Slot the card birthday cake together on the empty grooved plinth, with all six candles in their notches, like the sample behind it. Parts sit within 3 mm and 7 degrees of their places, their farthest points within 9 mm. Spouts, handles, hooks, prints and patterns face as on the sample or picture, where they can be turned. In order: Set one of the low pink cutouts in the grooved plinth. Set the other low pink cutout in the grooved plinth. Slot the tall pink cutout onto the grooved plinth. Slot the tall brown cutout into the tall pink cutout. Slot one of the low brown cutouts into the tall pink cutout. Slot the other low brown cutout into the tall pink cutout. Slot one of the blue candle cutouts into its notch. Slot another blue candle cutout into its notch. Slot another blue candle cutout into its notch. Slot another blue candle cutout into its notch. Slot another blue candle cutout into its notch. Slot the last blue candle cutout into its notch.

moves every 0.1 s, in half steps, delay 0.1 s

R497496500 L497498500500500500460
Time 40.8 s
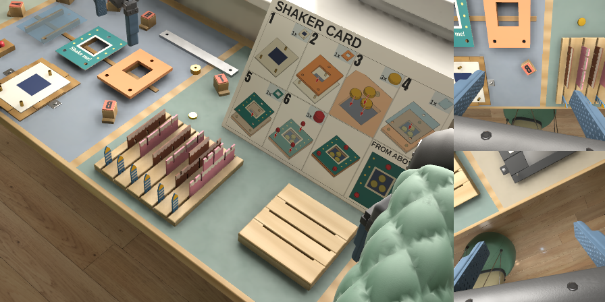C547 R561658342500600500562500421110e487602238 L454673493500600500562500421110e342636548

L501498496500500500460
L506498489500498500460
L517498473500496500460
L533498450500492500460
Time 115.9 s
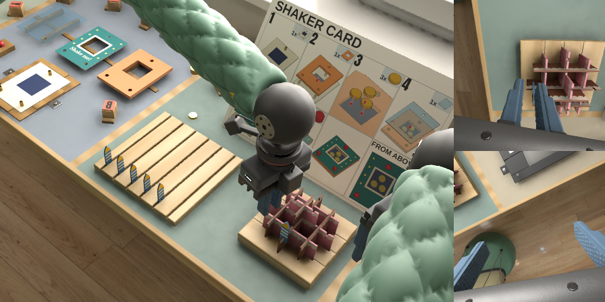C547 R561658342500600500562500421110e487601238 L527696402500600500581500559016e432618484

L451496522500538500500
L451498522500538500500e481512533
L450498524499536502500e479510532
L451496522499536502500
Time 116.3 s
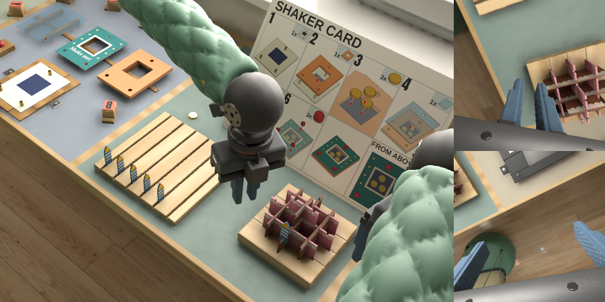C547 R561658342500600500562500421110e487601238 L516696407501600500595499533016e426619494

L450496524500538500500
L450498524500538500500
L450496524500538500500
L451496522500536500500
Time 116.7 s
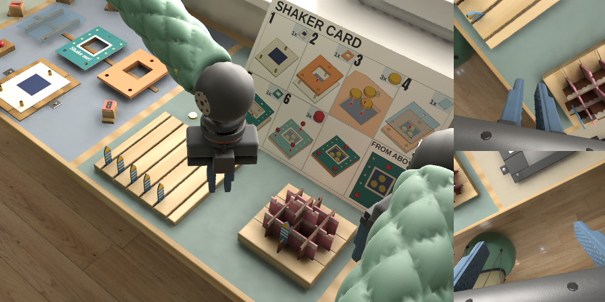C547 R560658342500600500562500421110e487602238 L506696412500600500600500505016e419620502

L449498521502538501500
L448500522502538501500
L450500524499536502500e476514529
L453508523499536502500
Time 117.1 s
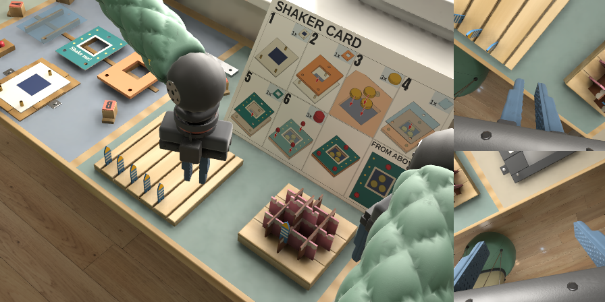C547 R561658342500600500562500421110e487602238 L495696417500600500597500476016e412622510

L451520522500538500500
L452530520500536500500
L458532520500532500500
L466532516500524500500
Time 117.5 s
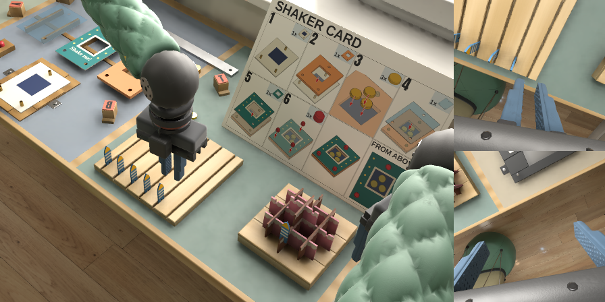C547 R560658342500600500562500421110e487602238 L485700422500600500587500450016e405625518

L476524511500516500500
L485512506500510500500
L490504502500506500500
L494500501
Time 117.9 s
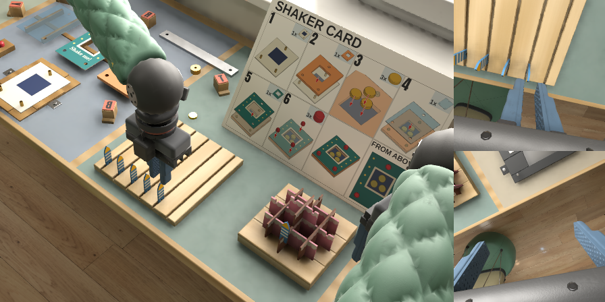C547 R561658342500600500562500421110e487602238 L480706424500600500579500438016e402630522

hold
hold
L497504500
L499512502
L499522502e512516495
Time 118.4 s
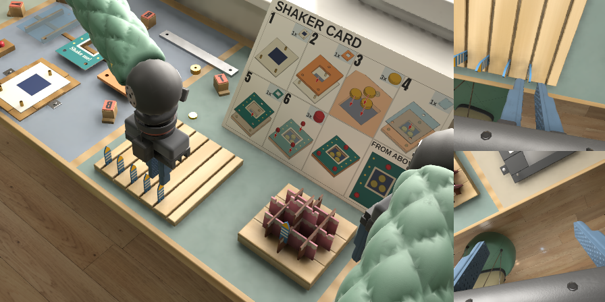C547 R561658342500600500562500421110e487602238 L480707424500600500578500437016e402630522

L497528500502498501500e514514493
L497526500
L498520499500500500500
L498512499
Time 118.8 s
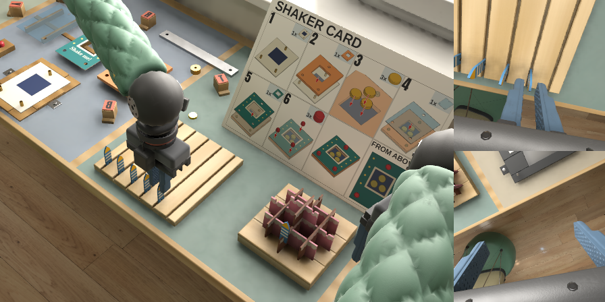C547 R561658342500600500562500421110e487602238 L480713424499600500579501438016e403632521

L497504500
hold
hold
L497496500500500500484
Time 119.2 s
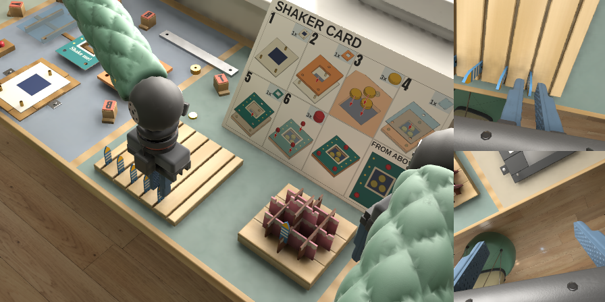C547 R560658342500600500562500421110e487602238 L480715424499600500578501438016e404634522

hold
hold
hold
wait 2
L498490499
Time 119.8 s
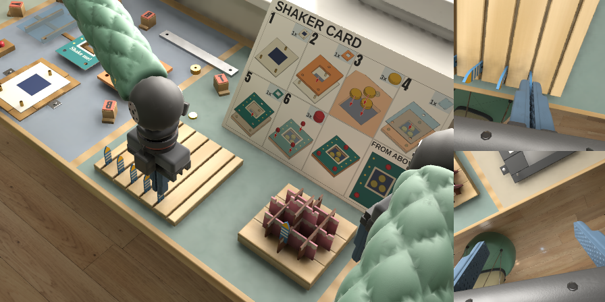C547 R561658342500600500562500421110e487602238 L480715424499600500578501438003e404634522

L498480499
L497458500
L497436500
L499422502e494466495
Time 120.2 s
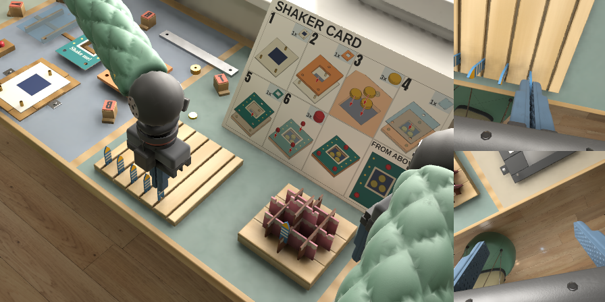C547 R561658342500600500562500421110e487602238 L480711424499600500578501438003e403631521

L503416500500498500500e495458491
L514420499500490500500
L530426498500480500500
L544448497500472500500
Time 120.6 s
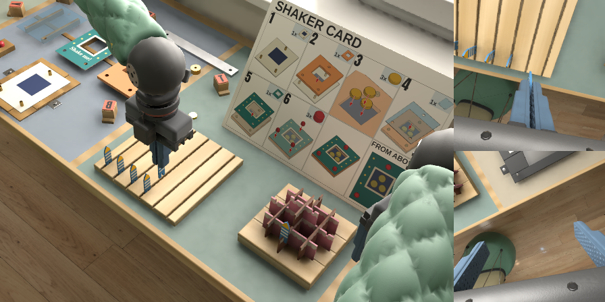C547 R560658342500600500562500421110e487602238 L481696424500600500579500439003e401622520

L553472495500466500500
L558488496500464497500
L558496496500464497500
L558498496500462500500
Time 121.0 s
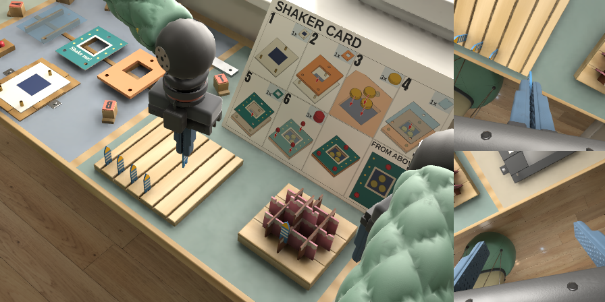C547 R561658342500600500562500421110e487602238 L493686423499600500592501462003e406618514

L558498496500462500500e543498460
L557498497501464498500
L557496497501464498500
L556498494500464497500
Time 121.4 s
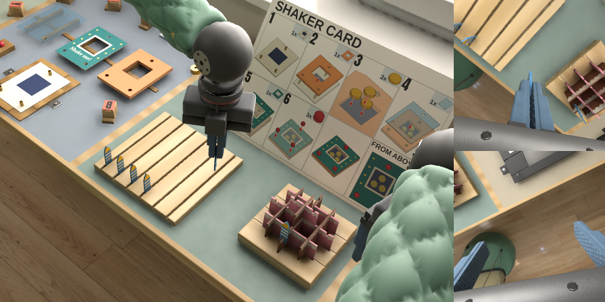C547 R561658342500600500562500421110e487602238 L507687422499600500599501490003e413617507

L558498496500464497500
L558496496501462498500
L559496494501462498500
L556496494501464498500
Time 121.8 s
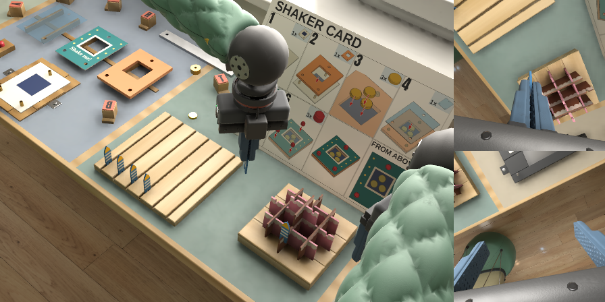C547 R561658342500600500562500421110e487602238 L518687421500600500599500514003e421617499

L558496496500464500500
L559496497498462499500
L558498496500462497500e541510446
L556498494501464498500
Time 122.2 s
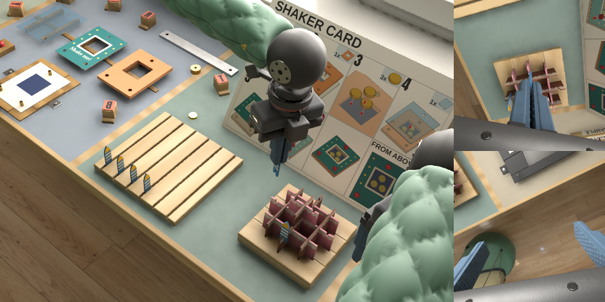C547 R561658342500600500562500421110e487602238 L534686420499600500589501545003e428618490

L556496494501464498500
L552496496501466498500
L547496497501470498500
L538496498501476498500
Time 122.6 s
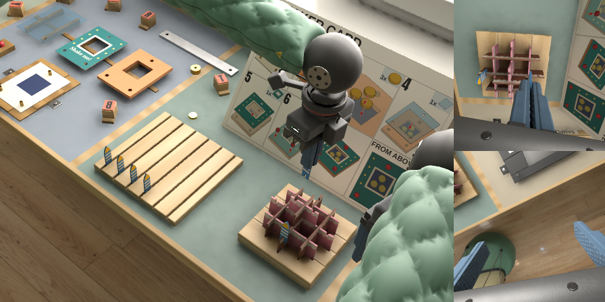C547 R561658342500600500562500421110e487602238 L547687419500600500574500567003e435618479

L524496499500484500500
L513496500498490499500
hold
L500496500501498498500
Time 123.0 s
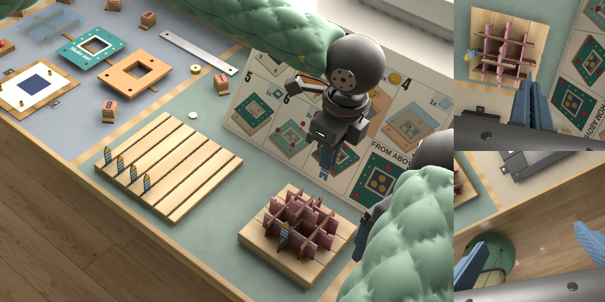C547 R561658342500600500562500421110e487601238 L553686418499600500564500577003e439620473

hold
hold
hold
hold
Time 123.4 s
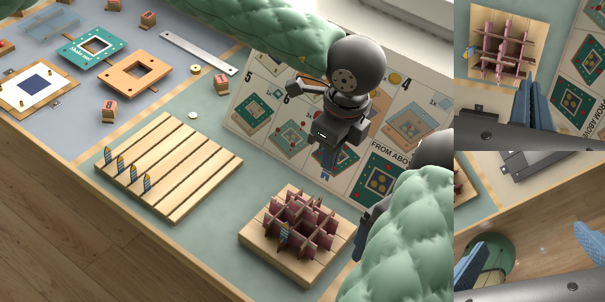C547 R561658342500600500562500421110e487602238 L554686418500600501563500578003e439620473

L496506502
L496518502
L496532502
L497542500
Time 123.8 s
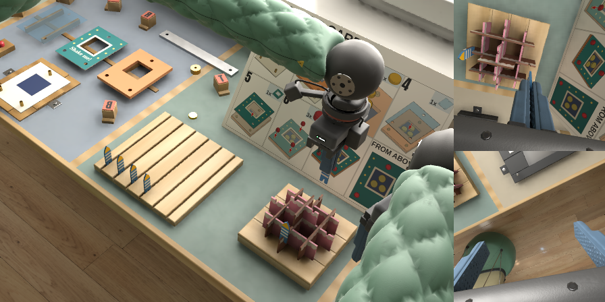C547 R560658342500600500562500421110e487602238 L554690418500600501563500578003e439621473

L496548499
L496546499
L497534500
L497524500
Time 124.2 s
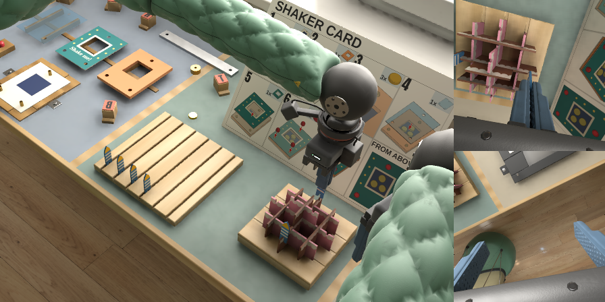C547 R561658342500600500562500421110e487602238 L553699418500600501563500578003e440626474

L497518500
L497512500
L497510500
L497510500
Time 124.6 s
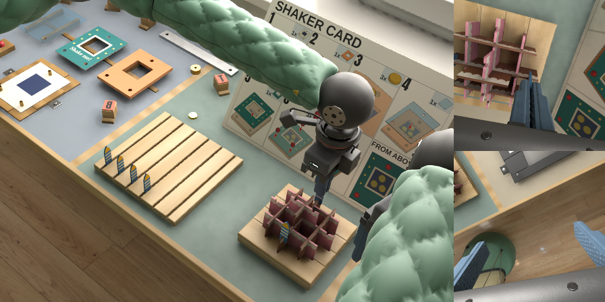C547 R560658342500600500562500421110e487602238 L554704418500600501563500578003e441628475

hold
hold
L497500500500500500513
L497498500
hold
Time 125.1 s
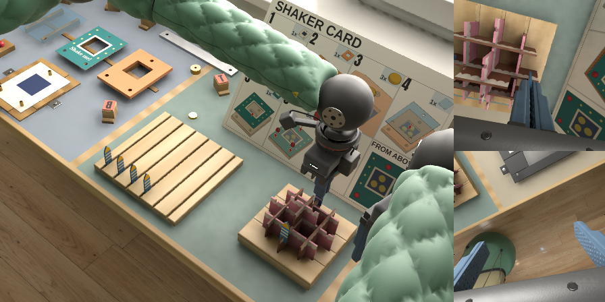C547 R560658342500600500562500421110e487602238 L554705418500600501563499578003e441629475

hold
hold
hold
hold
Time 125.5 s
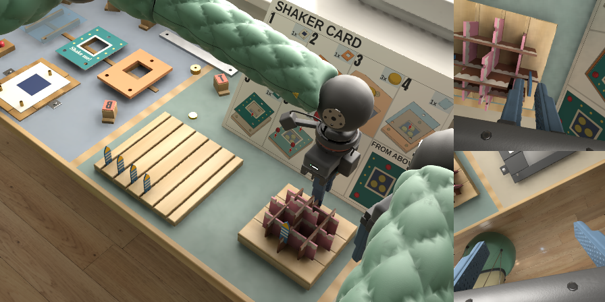C547 R561658342500600500562500421110e487602238 L554705418500600501563500578016e441629475

hold
L497490500
L497480500
L496464502
L492456501500502500500
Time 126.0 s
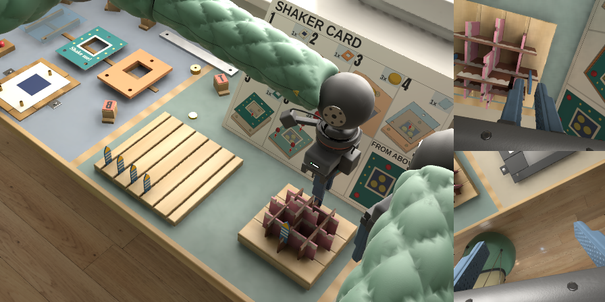C547 R561658342500600500562500421110e487602238 L554703418500600501563500578016e441628475

L482460500500510500500e499488494
L469476503500516500500
L450486508500526500500
L437494511499534502500
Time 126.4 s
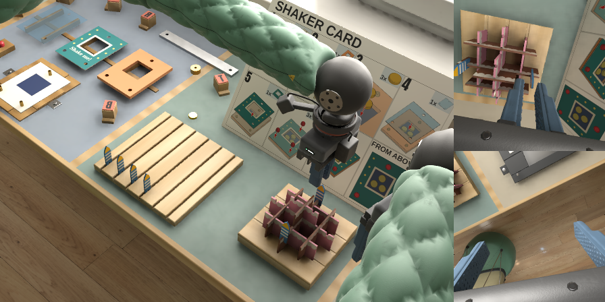C547 R561658342500600500562500421110e487601238 L550696418500600501568499573016e438623477

L433496510499536502500
L430498510500536500500
L428498509500538500500
L431496508499538502500
